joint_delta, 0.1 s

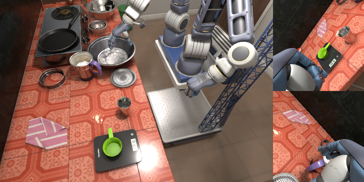R joints -24 1 7 123 -34 24 58, 591 71 307, 0 11 -99, 100 3 0, 81, tips 13 -10 103, 18 89 104, 3 90 105, -11 90 102. L joints 67 0 -12 124 47 59 -109, 374 435 307, 3 1 -100, -100 5 -3, 0, tips 18 -37 67, 14 -40 105, 6 -36 62, -8 -33 56. Torso joints 562. Camera 666 757 820, -14 -59 -79, -97 22 0

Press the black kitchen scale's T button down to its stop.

R500565493508510367530500 L480567518483568480434500t500500501i500500500m500500501r500500500
